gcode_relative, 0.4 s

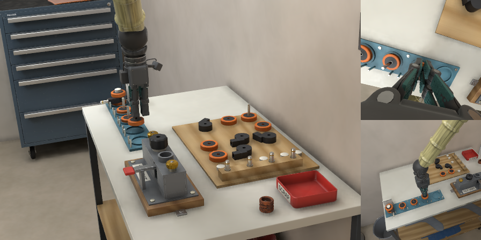R 676 26 73, 0 0 -100, -4 -100 0, 7. Camera 311 -1546 686, 28 88 -38, 95 -32 -6

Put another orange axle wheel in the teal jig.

G91 G1 X-4.8 Y0.5 Z-17.5 A0.0 B0.0 C0.0 S0.0
